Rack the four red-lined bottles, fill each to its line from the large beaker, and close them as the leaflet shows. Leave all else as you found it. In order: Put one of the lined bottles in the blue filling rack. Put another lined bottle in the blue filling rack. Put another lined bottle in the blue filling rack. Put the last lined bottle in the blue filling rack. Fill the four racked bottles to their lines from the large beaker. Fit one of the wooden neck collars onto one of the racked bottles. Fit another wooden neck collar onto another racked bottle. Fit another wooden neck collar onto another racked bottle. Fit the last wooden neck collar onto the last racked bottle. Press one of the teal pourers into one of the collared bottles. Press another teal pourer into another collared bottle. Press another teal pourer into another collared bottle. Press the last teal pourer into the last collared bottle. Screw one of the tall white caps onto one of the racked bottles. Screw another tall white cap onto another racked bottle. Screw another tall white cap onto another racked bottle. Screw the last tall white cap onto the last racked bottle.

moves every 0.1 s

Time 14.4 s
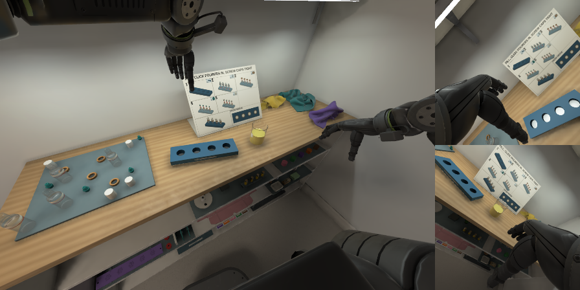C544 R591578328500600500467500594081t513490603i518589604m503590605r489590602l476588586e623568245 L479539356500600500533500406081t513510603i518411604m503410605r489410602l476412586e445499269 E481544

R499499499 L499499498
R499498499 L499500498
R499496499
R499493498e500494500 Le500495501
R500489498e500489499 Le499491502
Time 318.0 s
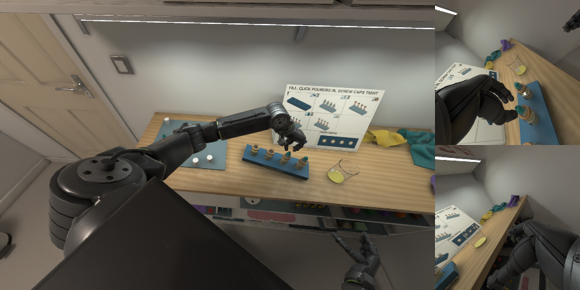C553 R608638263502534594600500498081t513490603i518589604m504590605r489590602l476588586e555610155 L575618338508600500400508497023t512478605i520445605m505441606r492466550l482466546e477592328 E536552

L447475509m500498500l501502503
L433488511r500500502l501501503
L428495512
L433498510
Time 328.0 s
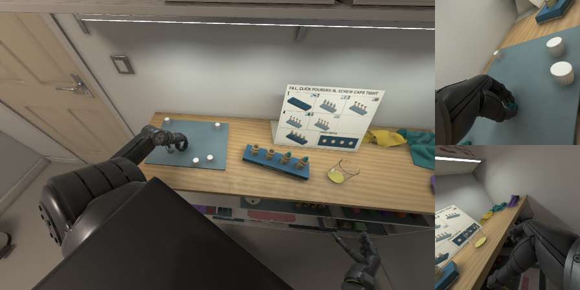C553 R608638264502534594600500498081t513490603i518589604m504590605r489590602l476588586e556610155 L456648360500600500438500421010t513473605i520451606m505449606r492466555l482467550e405603277 E536552

Lt500499499i500506499m500501499
Li500507499
Lt500492498i499502499m500505498
Lt501490498i499501499r500500498l500500498
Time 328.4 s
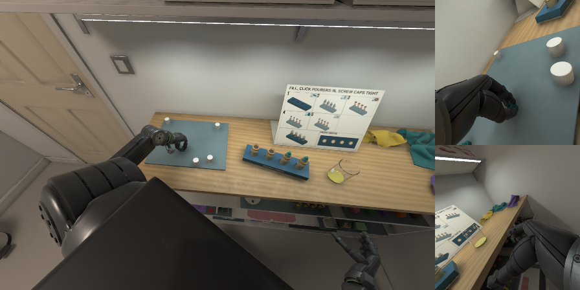C553 R608638264502534594600500498081t513490603i518589604m504590605r489590602l476588586e556610155 L456648360500600500438500421007t512472605i520455605m505450606r492466555l482467550e405603277 E536552

L500496499500501500500t501492498
L501488499500503500500t501492498r500500498
L506478497500506500500t501493498i500503499m500506497r500500498l500499498
L515467494500511500500r500500498
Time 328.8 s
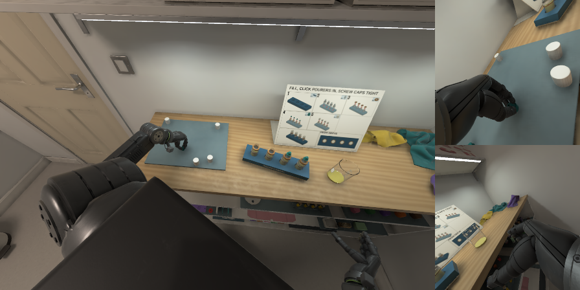C553 R608638264502534594600500498081t513490603i518589604m504590605r489590602l476588586e556610155 L457645359500600500435500424005t513470605i520454605m505451606r492466552l482467547e404602278 E536552

L527463489500516500500t500495499r500500498
L540464484500521500500
L551469480500523500500t500493498i499502499m500505498r499499499l500500499
L558475477500525500500t500492497i499502499r499499499
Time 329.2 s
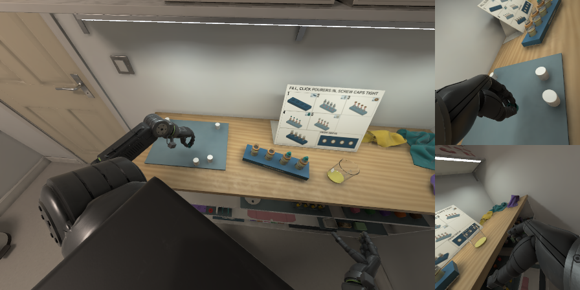C553 R608638264502534594600500498081t513490603i518589604m504590605r489590602l476588586e556610155 L467635356499600501423500436005t513471605i520455605m505451605r492466551l482466546e403598284 E536552

L562480475499525500500t500491497r500499498l500499498
L564484475499525499500
L565486476499525499500t500492498m499506498
L566488478500525499500m499506497
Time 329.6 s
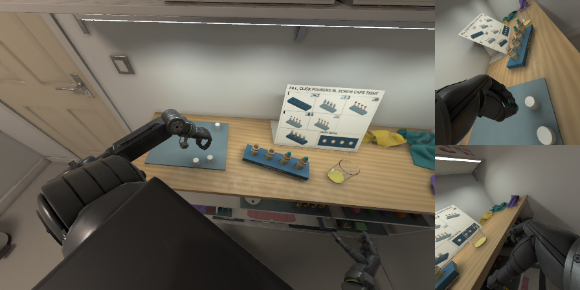C553 R608638264502534594600500498081t513490603i518589604m504590605r489590602l476588586e556610155 L488629348499600500408499461005t513470605i520454605m505451606r492465549l482465544e406596296 E536552

L567488481500526499500e534500547
L568488484500526499500e540499549
L568488487500524499500e545495550
L569488490500520499500e551496547
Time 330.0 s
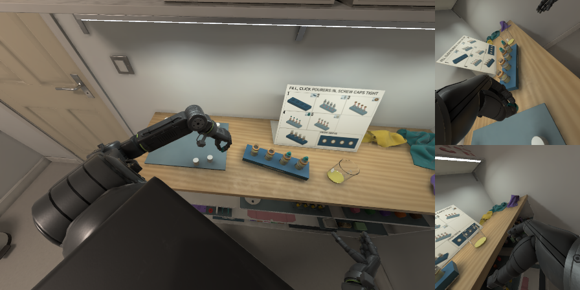C553 R608638263502534594600500498081t513490603i518589604m504590605r489590602l476588586e555610155 L509626343499600500401499487004t513470605i520454605m505452605r492465549l482465544e418596310 E536552

L569488493500515499500e555496543
L570488496e558494540
L571487499e561492536
L572488502e564491531
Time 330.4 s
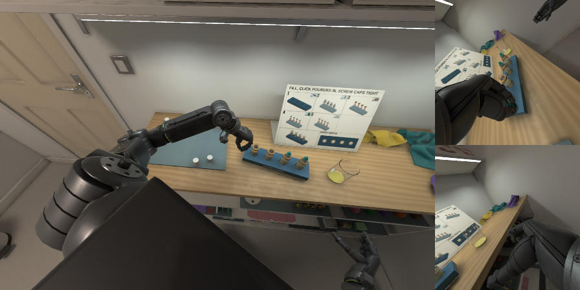C553 R608638263502534594600500498081t513490603i518589604m504590605r489590602l476588586e555610155 L530623342499600500400499497004t513470605i520454605m505452605r492465549l482465544e435595323 E536552

L571488504e567493524
L571490505e566490520
L567493505e564490515
L560497504e558491509
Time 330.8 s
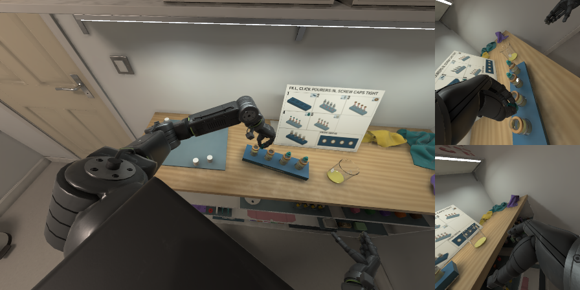C553 R608638263502534594600500498081t513490603i518589604m504590605r489590602l476588586e555610155 L551621343499600499400499497004t513470605i520454605m505452605r492465549l482465544e454592330 E536552

L549502503
L533508502
L519511501t499492498r500500499
hold
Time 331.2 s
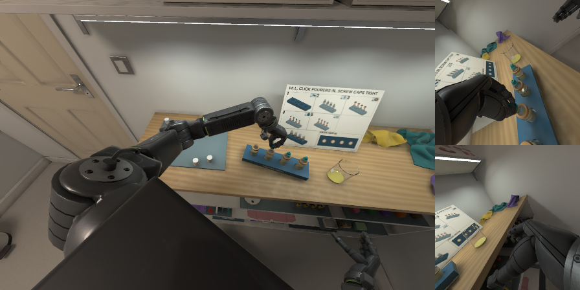C553 R608638263502534594600500498081t513490603i518589604m504590605r489590602l476588586e554610155 L561623344499600500400499497005t513470605i520454605m505452605r492465548l482465544e466592330 E536552

hold
hold
L500500499
L500500499
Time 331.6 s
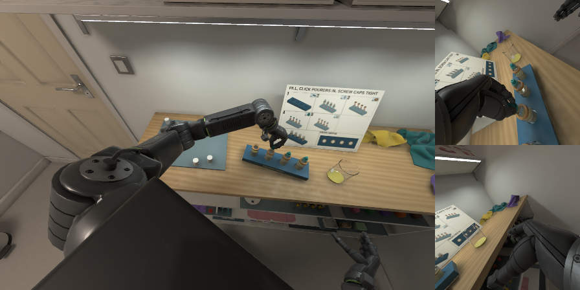C553 R608638263502534594600500498081t513490603i518589604m504590605r489590602l476588586e555610155 L562624344500600500400500497005t513470605i520454605m505452605r492465548l482465544e467592330 E536552

hold
hold
hold
hold
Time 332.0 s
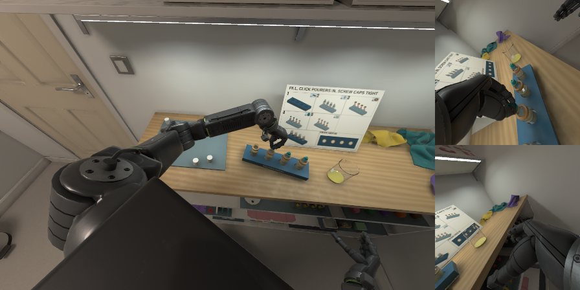C553 R608638263502534594600500498081t513490603i518589604m504590605r489590602l476588586e555610155 L562624344500600500400500497005t513470605i520454605m505452605r492465548l482465544e467592330 E536552

hold
hold
hold
hold
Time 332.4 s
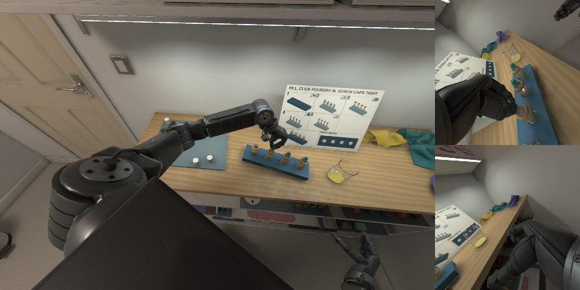C553 R608638263502534594600500498081t513490603i518589604m504590605r489590602l476588586e555610155 L562624344500600500400500497005t513470605i520454605m505452605r492465548l482465544e467592330 E536552

Lt498492497i500501500m500506497
hold
hold
hold
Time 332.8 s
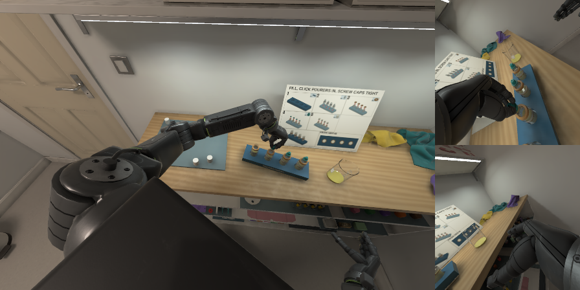C553 R608638263502534594600500498081t513490603i518589604m504590605r489590602l476588586e555610155 L562624344500600500400500497005t512470605i520454605m505451605r492465548l482465544e467592330 E536552

L499501500500500501500
L500503500500500502500
L500505500500500503500
L500505500500500503500
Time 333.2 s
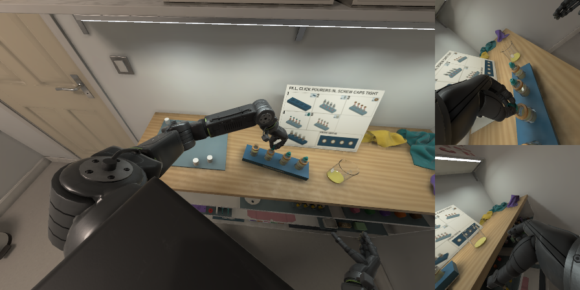C553 R608638263502534594600500498081t513490603i518589604m504590605r489590602l476588586e555610155 L562625344498600500400498497005t512470605i520454605m505451605r492465548l482465544e468592330 E536552

L500505500
L499505500
L499506499
L499506499
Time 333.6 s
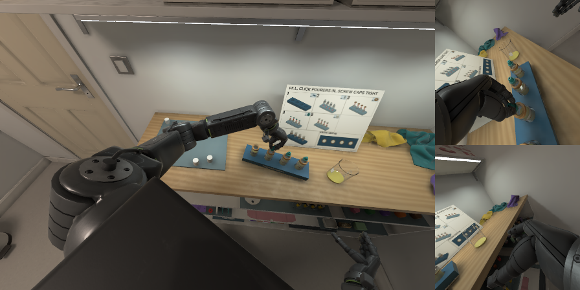C553 R608638263502534594600500498081t513490603i518589604m504590605r489590602l476588586e555610155 L562627344496600500400496497005t512470605i520454605m505451605r492465548l482465544e468592329 E536552

L499506499
L499505500
L499505500
L499506500
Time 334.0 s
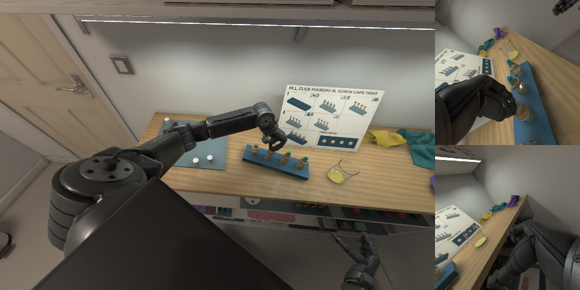C553 R608638263502534594600500498081t513490603i518589604m504590605r489590602l476588586e555610155 L562628345497600500400497497005t512470605i520454605m505452605r492465548l482465544e468593329 E536552

L499507500
L499508500
L499510500
L499510500
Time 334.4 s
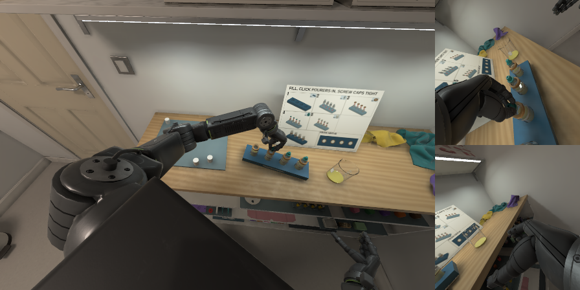C552 R608638264502534594600500498081t513490603i518589604m504590605r489590602l476588586e555610156 L562629345497600500400497497005t512471605i520455605m505453604r492465548l482465544e469593329 E536552

Lt500491497m500504499
hold
L500501501500500500500t501490497i499502499m500503500
L499500501500500501500
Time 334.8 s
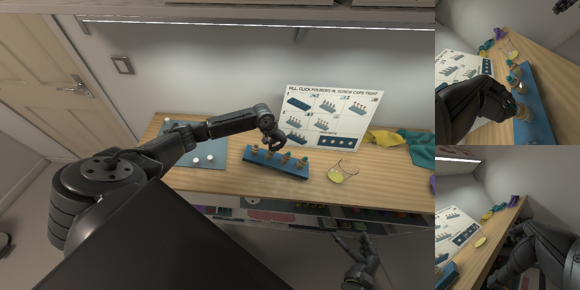C552 R608638264502534594600500498081t513490603i518589604m504590605r489590602l476588586e555610156 L562629345497600501400497497005t512472605i520455605m505453604r492465548l482465544e469593329 E536552

hold
hold
hold
hold
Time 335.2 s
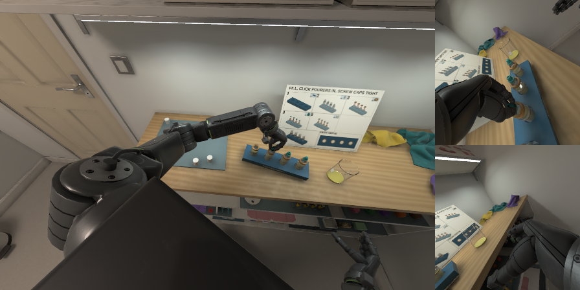C553 R608638264502534594600500498081t513490603i518589604m504590605r489590602l476588586e555610156 L562628345497600501400497497005t513471605i520454605m505452604r492465548l482465544e469593329 E536552

hold
hold
hold
hold
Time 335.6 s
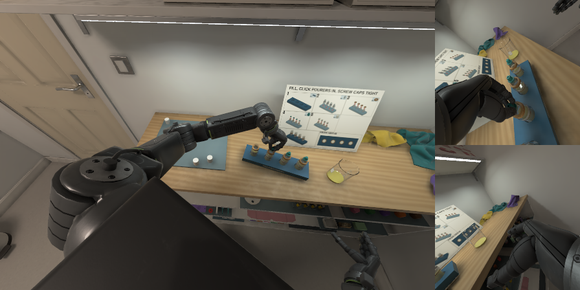C553 R608638263502534594600500498081t513490603i518589604m504590605r489590602l476588586e555610155 L562628345497600501400497497005t513471605i520454605m505452604r492465548l482465544e469593329 E536552

hold
hold
hold
hold
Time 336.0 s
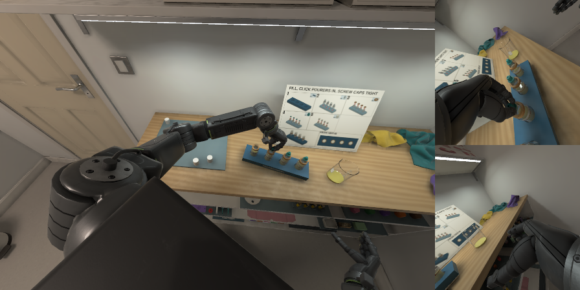C553 R608638263502534594600500498081t513490603i518589604m504590605r489590602l476588586e555610155 L562628345497600501400497497005t513471605i520454605m505452604r492465548l482465544e469593329 E536552

hold
hold
hold
hold
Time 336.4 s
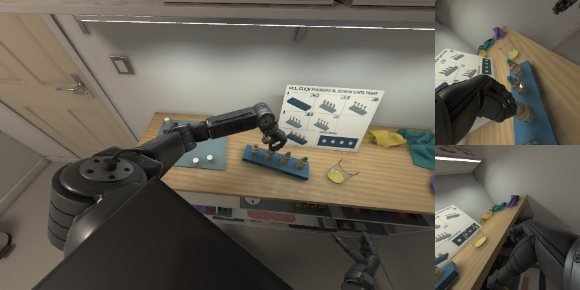C553 R608638263502534594600500498081t513490603i518589604m504590605r489590602l476588586e555610155 L562628345497600501400497497005t513471605i520454605m505452604r492465548l482465544e469593329 E536552

Lt500491498m500505499
hold
hold
hold
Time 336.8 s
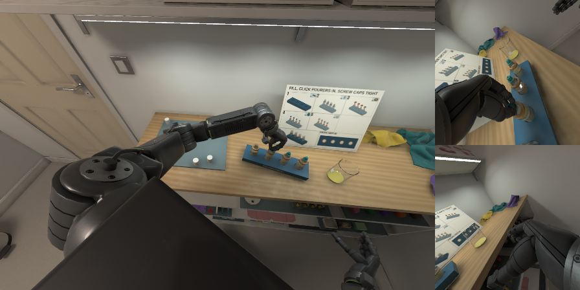C553 R608638263502534594600500498081t513490603i518589604m504590605r489590602l476588586e555610156 L562628345497600501400497497005t513472605i520455605m505453605r492465548l482465544e469593329 E536552

hold
hold
hold
hold
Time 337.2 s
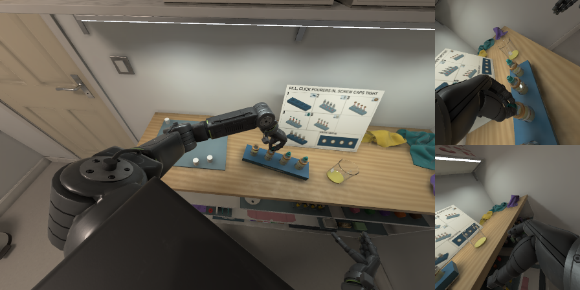C553 R608638263502534594600500498081t513490603i518589604m504590605r489590602l476588586e555610156 L562628345497600501400497497005t513472605i520455605m505453605r492465548l482465544e469593329 E536552

hold
hold
hold
hold
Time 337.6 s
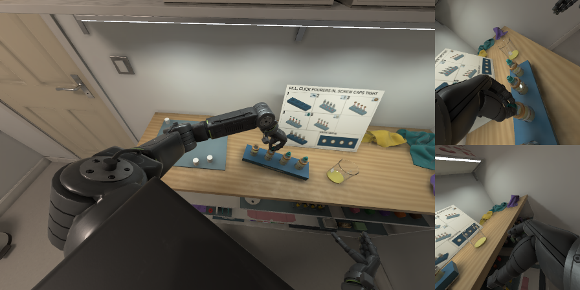C553 R608638263502534594600500498081t513490603i518589604m504590605r489590602l476588586e555610156 L562628345497600501400497497005t513472605i520455605m505453605r492465548l482465544e469593329 E536552

hold
hold
hold
hold
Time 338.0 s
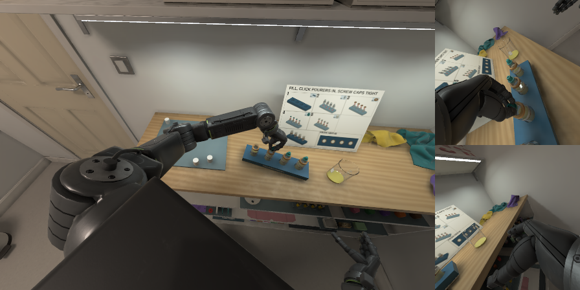C553 R608638263502534594600500498081t513490603i518589604m504590605r489590602l476588586e555610156 L562628345497600501400497497005t513472605i520455605m505453605r492465548l482465544e469593329 E536552

hold
hold
Lt499491497i500502499m500505497
hold
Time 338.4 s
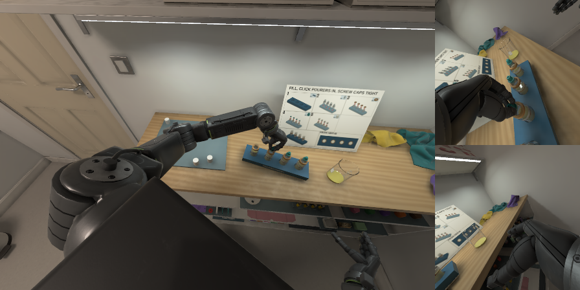C553 R608638263502534594600500498081t513490603i518589604m504590605r489590602l476588586e555610155 L562628345497600501400497497005t513472605i520455605m505453604r492465548l482465544e469593329 E536552

hold
hold
hold
hold
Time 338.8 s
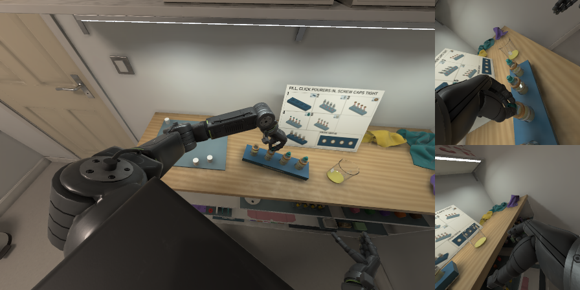C553 R608638263502534594600500498081t513490603i518589604m504590605r489590602l476588586e555610155 L562628345497600501400497497005t513471605i520455605m505452604r492465548l482465544e469593329 E536552

hold
hold
hold
hold
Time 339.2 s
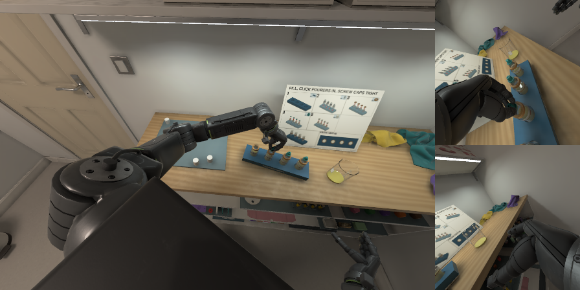C553 R608638263502534594600500498081t513490603i518589604m504590605r489590602l476588586e555610155 L562628345497600501400497497005t513471605i520455605m505452604r492465548l482465544e469593329 E536552

hold
hold
hold
hold
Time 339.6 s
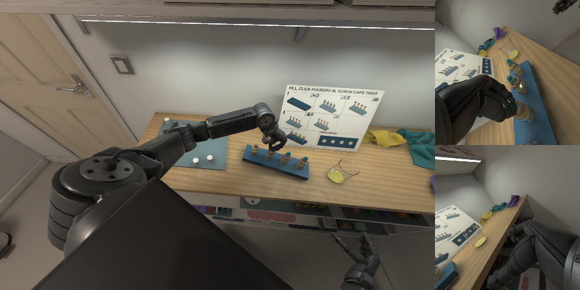C553 R608638263502534594600500498081t513490603i518589604m504590605r489590602l476588586e555610155 L562628345497600501400497497005t513471605i520455605m505452604r492465548l482465544e469593329 E536552

hold
Li500501500
hold
hold
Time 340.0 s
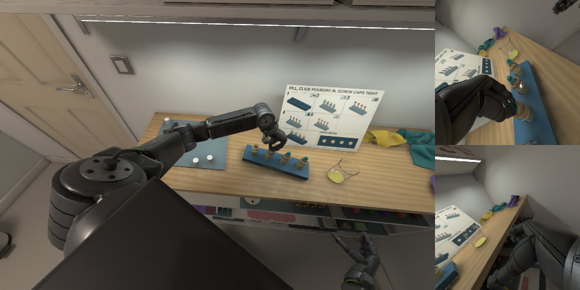C553 R608638263502534594600500498081t513490603i518589604m504590605r489590602l476588586e555610155 L562628345497600501400497497005t513471605i520455605m505452604r492465548l482465544e469593329 E536552

L498501499t499495499m500504499
Lt500499500i499500500m500501500
L498499499t500501500i500499500m500499500
L499497500t500501500i500498500m500498500
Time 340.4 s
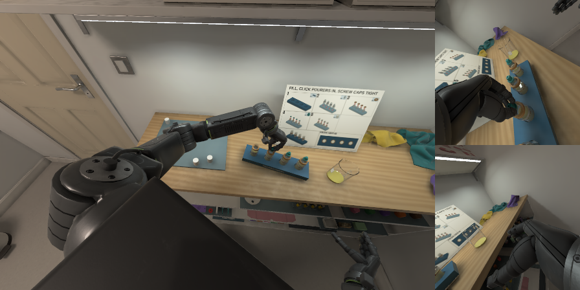C553 R608638263502534594600500498081t513490603i518589604m504590605r489590602l476588586e555610155 L562628345496600501400496497007t513473605i520454605m505452604r492465548l482465544e468593329 E536552

L499491500t500502500i500497500m500497500
L498482500t500502500i500497500m500497500
L495469500t500506499i500491500m500493500r500500502l500500501e498485509
L490460502t500507499i500490500m500492500e492476515
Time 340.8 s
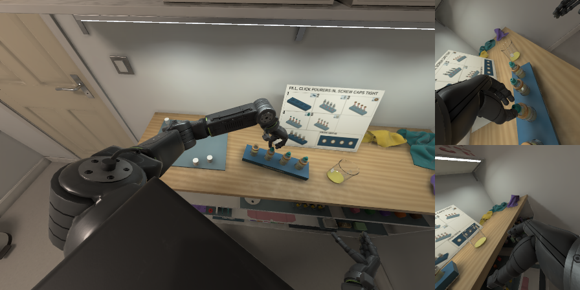C553 R608638263502534594600500498081t513490603i518589604m504590605r489590602l476588586e555610155 L562624345496600501400496497014t513475605i520450605m505448604r492465548l482465544e468592330 E536552

L474464506m500494501r500501505l501502503e477476515
L457473511t500503500i500496500m500497501r500500503l501502503
L443485515i500498500r500500503l500501502
L436493517m500499500l500500501
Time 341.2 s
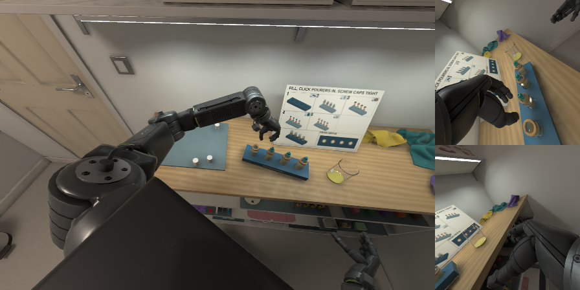C553 R608639263502534594600500498081t513490603i518589604m504590605r489590602l476588586e554610155 L552615347497600501400497497027t513481604i520442605m505442605r492465553l482467548e458586334 E536552

L434497517r500500502l500500501
L435500516499501501500t500499500l500500501
L442500515l500500501
L450500513r500501501l500500502
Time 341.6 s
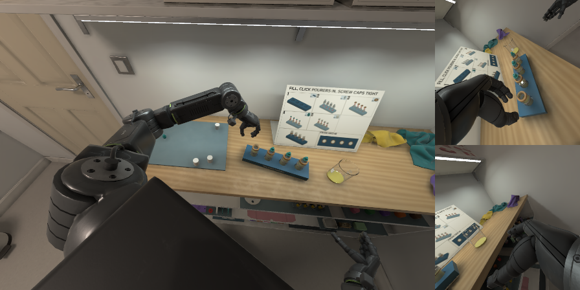C553 R608639263502534594600500498081t513490603i518589604m504590605r489590602l476588586e555610155 L531615353497600501400497497027t513480604i520441605m505441605r492465555l482467549e441583332 E536552

L461500510
L470499507
L482499504
hold
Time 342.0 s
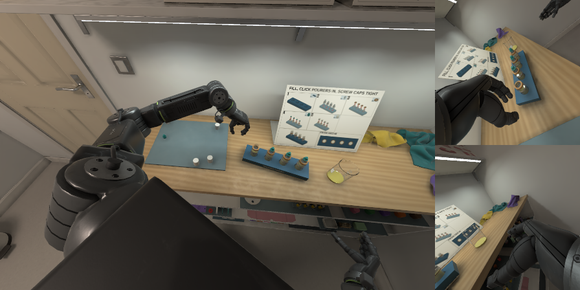C553 R608639263502534594600500498081t513490603i518589604m504590605r489590602l476588586e555610155 L522615356496600500400496497027t513480604i520441605m505441605r492466555l482467550e432580331 E536552

L496500500
hold
hold
hold
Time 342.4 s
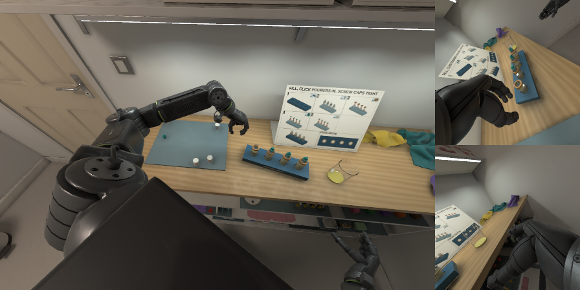C553 R608639263502534594600500498081t513490603i518589604m504590605r489590602l476588586e555610155 L521615356496600500400496497027t513480604i520441605m505441605r492466555l482467550e432580330 E536552

hold
hold
hold
hold
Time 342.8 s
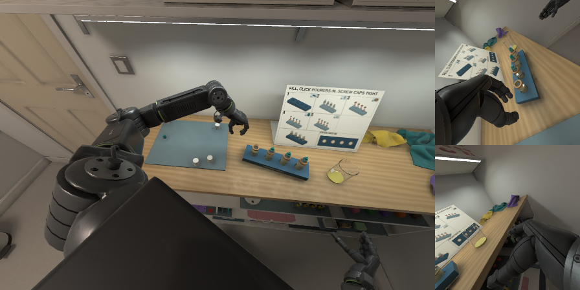C553 R608639263502534594600500498081t513490603i518589604m504590605r489590602l476588586e555610155 L521615356496600500400496497027t513480604i520441605m505441605r492466555l482467550e432580330 E536552

L500499500500499500500
L498500503500497498500
L496503508499494497500e497508495
L491506515498489495500e494516490
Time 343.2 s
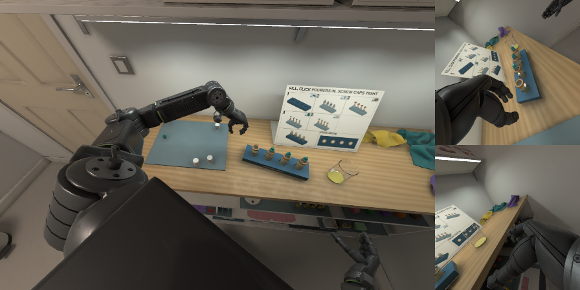C553 R608639263502534594600500498081t513490603i518589604m504590605r489590602l476588586e555610155 L521615357498600499400498494027t513480604i520441605m505441605r492466555l482467550e431580330 E536552

L485510523497484493500e492524484
L475515531497478492500e487529478
L461521539497472492500e482532471
L443528543496467492500e477533464
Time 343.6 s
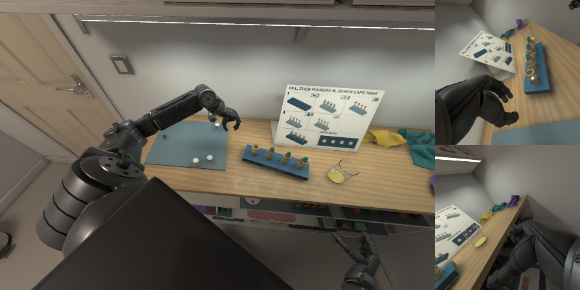C553 R608638263502534594600500498081t513490603i518589604m504590605r489590602l476588586e555610155 L514619367507600496404505471027t513480604i520441605m505441605r492466555l482467550e428587324 E536552

L423535546496463494500e473532458
L402540544497460497500e469528452
L384542539497458501500e466523449
L369541531498457504500e464516447
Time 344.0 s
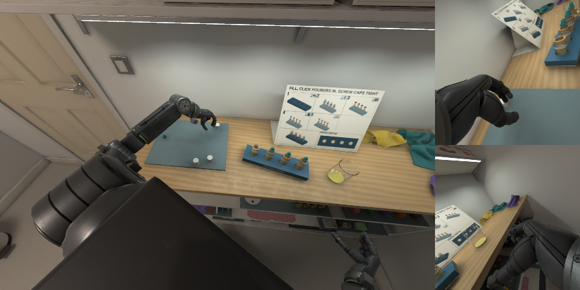C553 R608638263502534594600500498081t513490603i518589604m504590605r489590602l476588586e555610155 L486631381513599496424507435027t513480604i520441605m505441605r492466555l482467550e419597311 E536552

L362537520499459507500e465509448
L362530510500462509500e467503451
L372522501500467510500
L389514495501472510500
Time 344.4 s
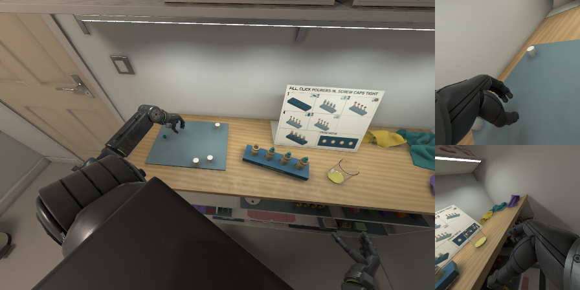C553 R608638263502534594600500498081t513490603i518589604m504590605r489590602l476588586e556610155 L445641385507600499454502411027t513480604i520441605m505441605r492466555l482467550e409599296 E536552

L415507493501479509500
L444503494501486507500
L470501496
hold
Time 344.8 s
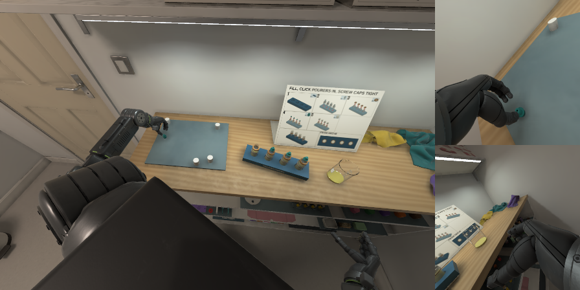C553 R608638264502534594600500498081t513490603i518589604m504590605r489590602l476588586e556610156 L427642383501600500468501405027t513480604i520441605m505441605r492466555l482467550e405598289 E536552

hold
hold
hold
hold
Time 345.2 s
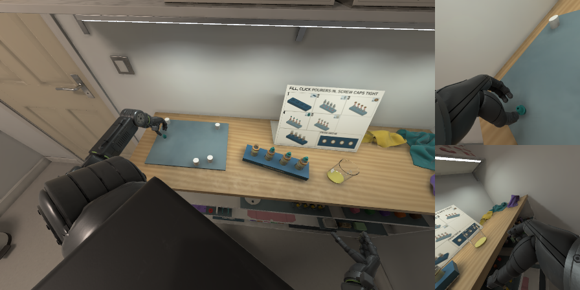C553 R608638264502534594600500498081t513490603i518589604m504590605r489590602l476588586e555610155 L426642383500600500469500405027t513480604i520441605m505441605r492466555l482467550e404598288 E536552

hold
hold
hold
hold
